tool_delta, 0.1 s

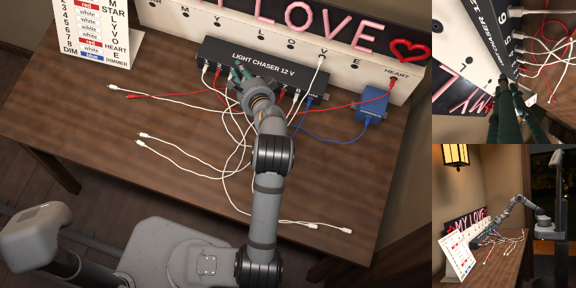R 59 1371 785, -26 50 83, 15 87 -48, 26. Base. Camera 1522, -1 93 36, 100 1 0

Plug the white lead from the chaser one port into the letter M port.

R445503519500483491500 B500500500
